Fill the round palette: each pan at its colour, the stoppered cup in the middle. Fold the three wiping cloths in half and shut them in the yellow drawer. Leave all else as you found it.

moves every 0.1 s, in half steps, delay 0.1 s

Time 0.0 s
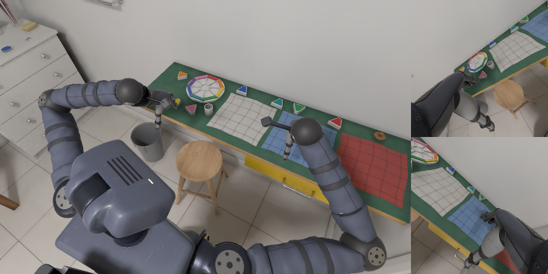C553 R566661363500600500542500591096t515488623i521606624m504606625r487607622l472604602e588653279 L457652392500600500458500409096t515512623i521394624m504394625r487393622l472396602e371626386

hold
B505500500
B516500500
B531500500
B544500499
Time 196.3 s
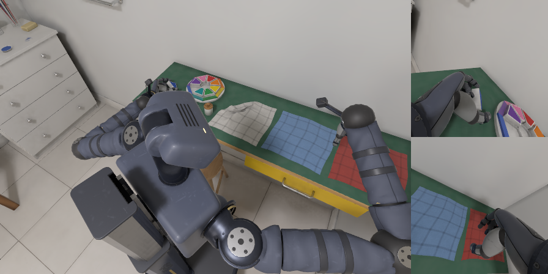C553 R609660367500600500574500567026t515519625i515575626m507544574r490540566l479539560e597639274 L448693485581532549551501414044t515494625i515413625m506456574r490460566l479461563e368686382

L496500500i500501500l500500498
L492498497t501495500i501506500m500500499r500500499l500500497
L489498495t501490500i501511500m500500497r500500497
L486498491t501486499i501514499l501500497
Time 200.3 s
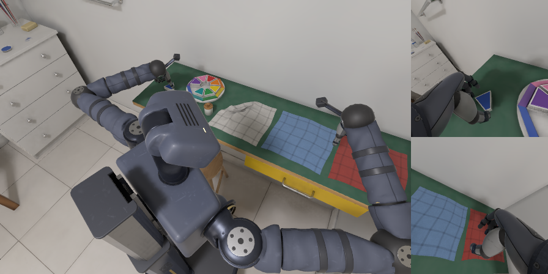C553 R609660367500600499574500567026t515519625i515575626m507544574r490540566l479539560e597639274 L445689484522596517553503415041t515491624i515415625m506456575r490460566l479461560e375649416

L508506505483498527500
L505508503485500524500
L503508502488500519500
L502506501493498512500
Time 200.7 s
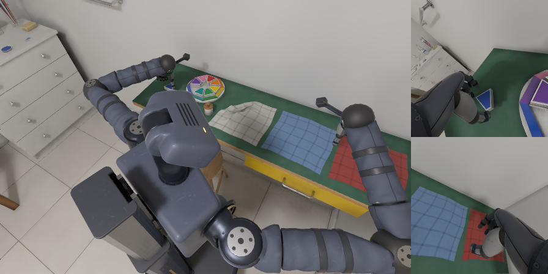C553 R609660367500600499574500567026t515519625i515575626m507544574r490540566l479539560e597639274 L445690485503600505553503415041t515491624i515415625m506456575r490460566l479461560e383649425

L500502500497500508500
L500500500
L500500500500500500500
hold
hold
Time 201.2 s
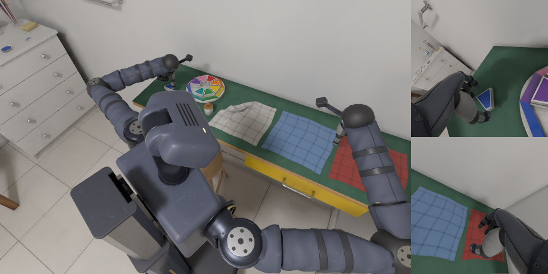C553 R609660367500600499574500567026t515519625i515575626m507544574r490540566l479539560e597639274 L445691485499600503553503415041t515491624i515415625m506456575r490460566l479461560e386649428

L500506500
L500514500
L500522500
L500524500
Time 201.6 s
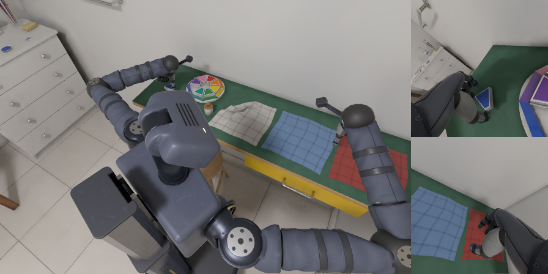C553 R609660367500600499574500567026t515519625i515575626m507544574r490540566l479539560e597639274 L445693485499600503553503415041t515491624i515415625m506456575r490460566l479461560e386649428

L500522500
L500514500
L502506501
hold
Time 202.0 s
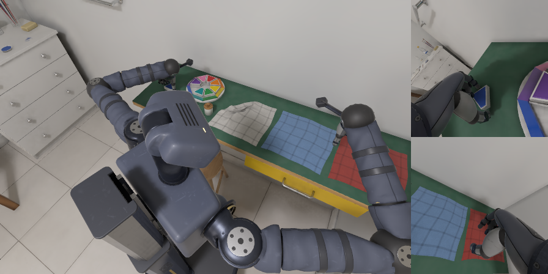C553 R609660367500600499574500567026t515519625i515575626m507544574r490540566l479539560e597639274 L445697485499600503553503416041t515491624i515415625m506456575r490460566l479461560e386649428

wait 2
Lt500495500i500505500
hold
Li500505500
Lt500497500i500505500
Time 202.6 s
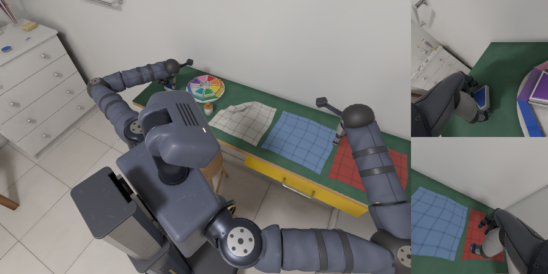C553 R609660367500600499574500567026t515519625i515575626m507544574r490540566l479539560e597639274 L446697485499600503553503415037t515489624i515418625m506456575r490460566l479461560e386649428

Lt500497500i500505500
Lt500497500i500505500
Lt500496500i500505500
Lt500499500i500502500
Lt501495499i501506499m500500499l500500499
Lt501489498i501511498m500500497r500500497l500500497
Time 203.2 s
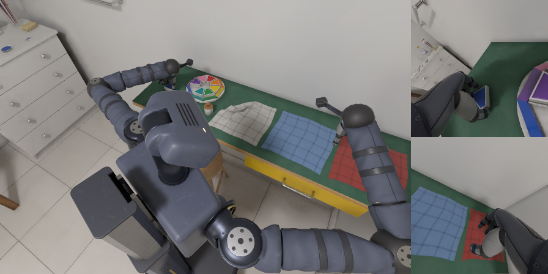C553 R609660367500600499574500567026t515519625i515575626m507544574r490540566l479539560e597639274 L446697485499600503553503415029t515485624i515425626m506456574r491460566l479461560e386649428

Lt501487498i501513498
Lm500500497r500500497l501500497
Lt501486498i502514497m500500497r500500497l501499498
Lm500500497l501499498
Lm500500497r500500497l500500498
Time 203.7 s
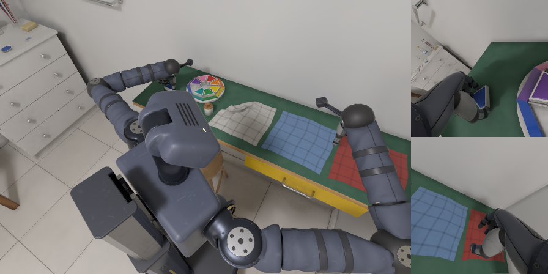C553 R609660367500600499574500567026t515519625i515575626m507544574r490540566l479539560e597639274 L446697485499600503553503415028t515484624i515426625m507456570r491460562l479460556e386649428

hold
Li501513498m500500497r499499497l500500498
L498490499
L498474499500494500500m500500497l500499498
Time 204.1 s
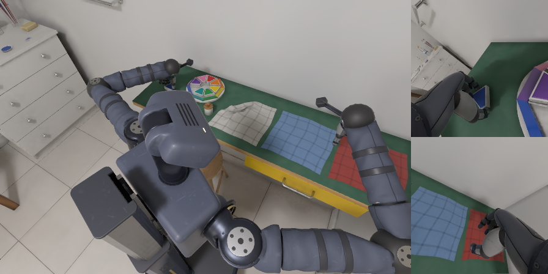C553 R609660367500600499574500567026t515519625i515575626m507544574r490540566l479539560e597639274 L446697485499600503553503415028t515484624i516426625m507456567r490460559l479460554e386649428

L506460499500486500500
L514454497500476500500m500499498r500499499l500499499
L524462496500470500500
L532478494500466500500
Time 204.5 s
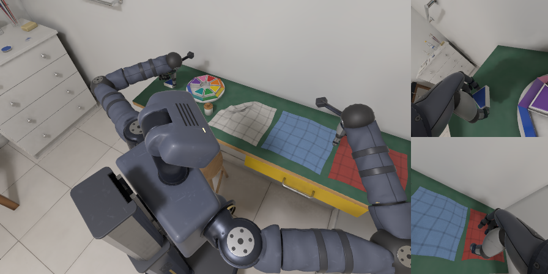C553 R609660367500600499574500567026t515519625i515575626m507544574r490540566l479539560e597639274 L447690485499600503562503421028t515484624i516426625m507455564r490459557l478459552e389649431

Re499500502 L535494494500470500500r500498499l500499499e551492532
Re500502500 L528500494499478502500e537476521
L515496498500484500500e524466511
L511496498500486500500e519466507
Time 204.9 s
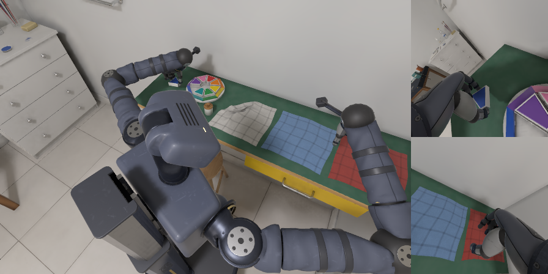C553 R609660367500600499574500567026t515519625i515575626m507544574r490540566l479539560e597639274 L454687484498600502578503437028t515484624i516426625m507455563r490457556l478458551e399647437

L511496498500486500500e521472508
L517496496500484500500e529472511
L527498495498476499500e541460514
L535496494498468499500e558452518
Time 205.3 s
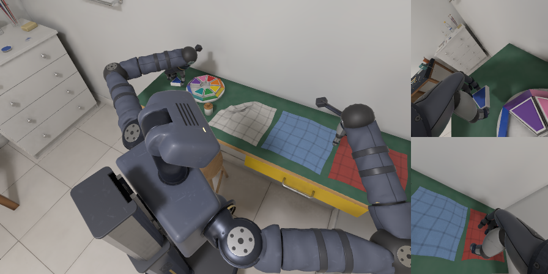C553 R609660367500600499574500567026t515519625i515575626m507544574r490540566l479539560e597639274 L456687483498600502584503445028t515484624i516426625m507455563r490457556l478458551e404640439

L538492493500464500500e563454516
L537492490499464502500e562460514
L536494492500464500500e560464510
L538496493500464500500e560468507
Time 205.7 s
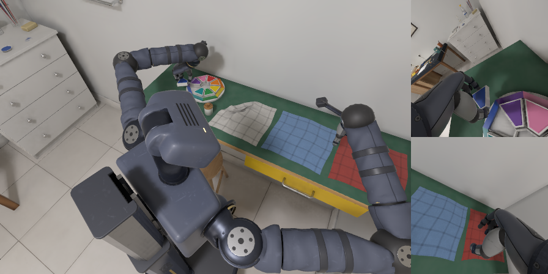C553 R609660367500600499574500567026t515519625i515575626m507544574r490540566l479539560e597639274 L464685482497600501595503468028t515484624i516426625m507455563r490457556l478458551e416631442

L538494493500466500500e558476506
L538494493500466500500e557478503
L538496493498464499500e556482502
L535498494498464499500e554486501
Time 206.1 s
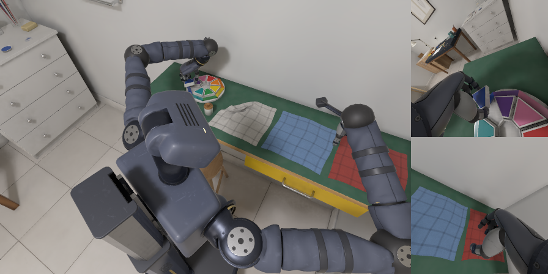C553 R609660367500600499574500567026t515519625i515575626m507544574r490540566l479539560e597639274 L473684480497600501600503498028t515484624i516426625m507455563r490457556l478458551e429625444

L528508494500466500500e544496502
L519518496500470500500e531506503
L510522499500478500500
L503520499500486500500
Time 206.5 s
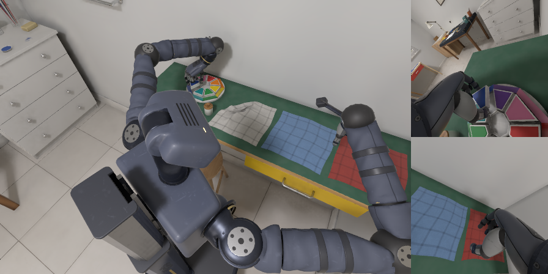C553 R609660367500600500574500567026t515519625i515575626m507544574r490540566l479539560e597639274 L478687479497600499598503522028t515484624i516426625m507455563r490457556l478458551e439624444

hold
hold
L500498500501500498500
hold
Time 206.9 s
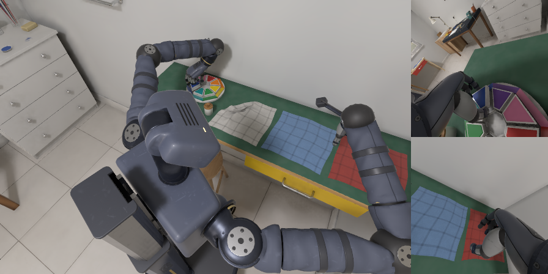C553 R609660367500600499574500567026t515519625i515575626m507544574r490540566l479539560e597639274 L478689479497600499597503526028t515484624i516426625m507455563r490457556l478458551e440625445

hold
L500504500
L500508500
L499510502
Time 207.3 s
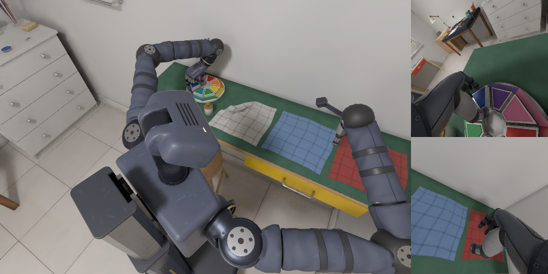C553 R609660367500600499574500567026t515519625i515575626m507544574r490540566l479539560e597639274 L479689479498600500596502526028t515484624i516426625m507455563r490457556l478458551e440625445

L501510503
L501510503
L502510501
L500510500
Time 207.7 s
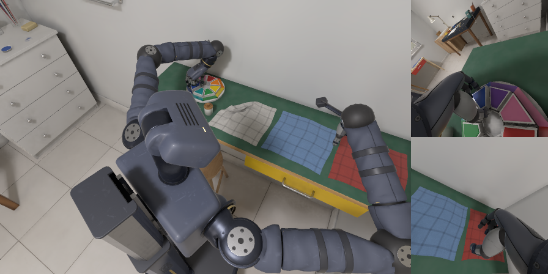C553 R609660367500600499574500567026t515519625i515575626m507544574r490540566l479539560e597639274 L479692480497600500596503526028t515484624i516426625m507455563r490457556l478458551e440626445

L500508500
L498506499
hold
L500502500
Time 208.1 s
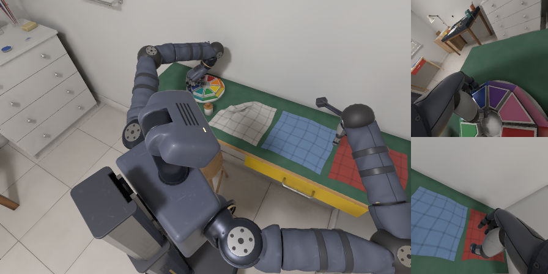C553 R609660367500600499574500567026t515519625i515575626m507544574r490540566l479539560e597639274 L479694479498600500597502526028t515484624i516426625m507455563r490457556l478458551e440627445

hold
hold
hold
Lt500493499i500507499
L500498500t500499500i500500501
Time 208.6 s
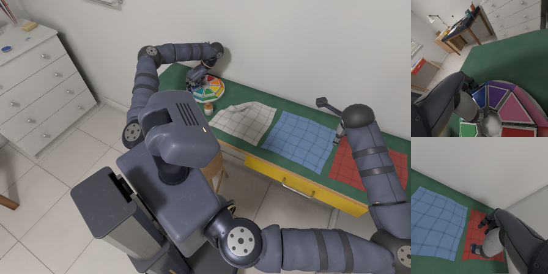C553 R609660367500600499574500567026t515519625i515575626m507544574r490540566l479539560e597639274 L479694480498600500596502526028t515484624i516426625m507455563r490457556l478458551e441627445

Lt500502500i500499500
Lt500503500i500498500
Lt500504500i500497499
Lt500505500i500493500m500501503r500501502l500501501
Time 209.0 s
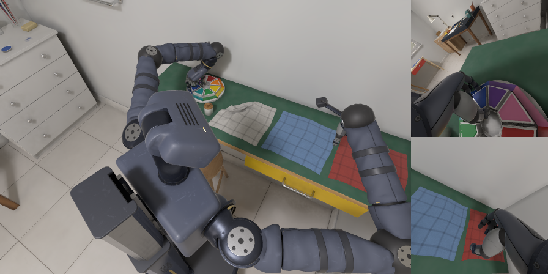C553 R609660367500600499574500567026t515519625i515575626m507544574r490540566l479539560e597639274 L479694480498600500596502526032t515486624i515423626m507455563r490457556l478458551e441627445

Lt500503500i500494500m500501506r500503503l501503503
Lm500502507r500501505l501502506
Lm500500506r500501504l501501503
Lm500500505l500500502
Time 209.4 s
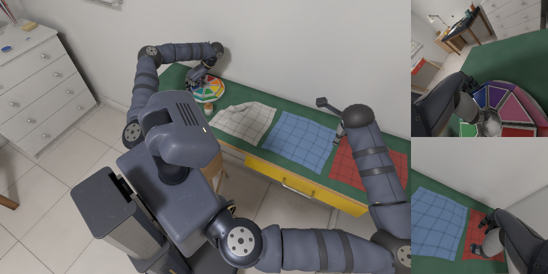C553 R609660367500600499574500567026t515519625i515575626m507544574r490540566l479539560e597639274 L479694480498600500597502526038t515490624i515417626m507457570r490459560l479460555e441627445

Lr500500502l500500502
Lr500500502
Lr500500502
Lr500500502l500500502
Lr500500502
Lr500500502
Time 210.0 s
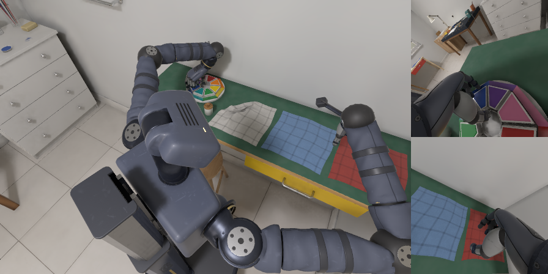C553 R609660367500600499574500567026t515519625i515575626m507544574r490540566l479539560e597639274 L479694480498600500596502526039t515490624i515417626m507456574r490459564l478460559e441627445

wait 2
L498490499
L499480497
L502466497500506500500
L504458493500510500500
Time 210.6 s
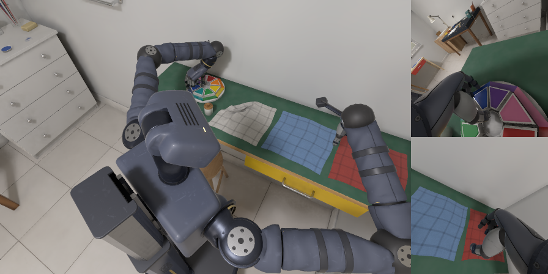C553 R609660367500600499574500567026t515519625i515575626m507544574r490540566l479539560e597639274 L479692479497600500596502526039t515490624i515417626m507456574r490459566l478460559e440627445

L507460485498518499500e494474491
L510468480499524497500e492472490
L511470479501526498500e492474490
L512470481500526500500e494478491
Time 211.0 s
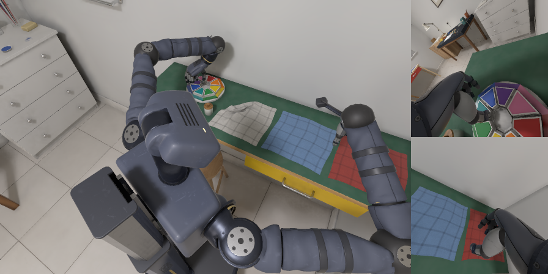C553 R609660367500600499574500567026t515519625i515575626m507544574r490540566l479539560e597639274 L480684477498600500599502514039t515490624i515417626m507456574r490459566l478460559e438622443

L510474485500522500500e494482494
L506480487500518500500e494486494
L503488492
hold
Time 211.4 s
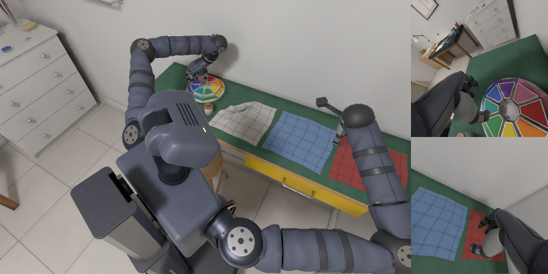C553 R609660367500600500574500567026t515519625i515575626m507544574r490540566l479539560e597639274 L482678473499600500600501497039t515490624i515417626m507456574r490459566l478460559e437618442

hold
hold
hold
Lt500502501i501496501m499500505
Lt500509501i503489501m499495523
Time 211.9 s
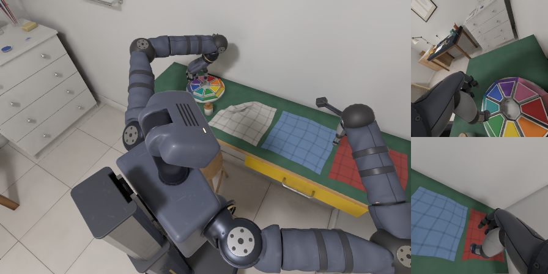C553 R609660367500600499574500567026t515519625i515575626m507544574r490540566l479539560e597639274 L482677473499600500600501496039t515490624i515417626m507456574r490459566l478460559e437617442

Lt500516500i506483500m499472544
Lt500518498i506484498m498449542
Lt500513498i505489498m499447524
Lm503465506
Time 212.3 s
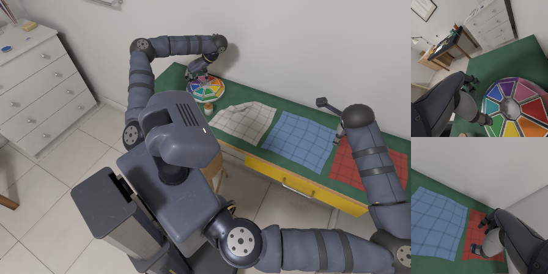C553 R609660367500600499574500567026t515519625i515575626m507544574r490540566l479539560e597639274 L482677473499600500600501496077t515506625i521399626m504430619r490459566l478460559e437617442

Lm502484500
hold
L501500498500502500500t500496502i500504501m500504500
L504500490500510500500t500488502i500512501m500512500
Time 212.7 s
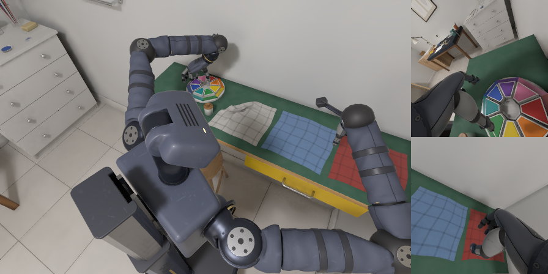C553 R609660367500600499574500567026t515519625i515575626m507544574r490540566l479539560e597639274 L482677473499600500600501496096t515512623i523396625m506394625r490459566l478460559e437617442

L506500483500518500500t500488501m500512500
L509498475500526500500t500488501i501506499m500512500
L511498471500530500500t500493500i501507499m500510500
L512500470500532500500i500502499m500505500
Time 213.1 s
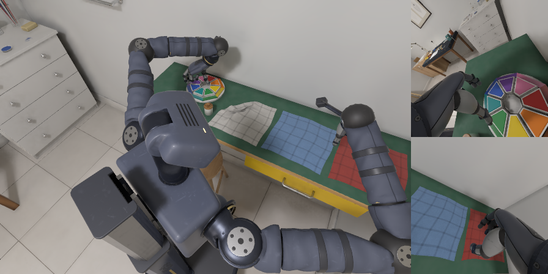C553 R609660367500600499574500567026t515519625i515575626m507544574r490540566l479539560e597639274 L483678471499600500599501487080t515502625i523408626m506406625r490459566l478460559e435617441

L512500470499534497500t500498498i500503500m500503500
L512500470499534497500t500502500i500502500m500503500
L511500467500532500500t500496500i500506500m500505499r500500499l501500499
L513498468500532500500t500499500i500499500m501500500r500501500l501501501e494488494
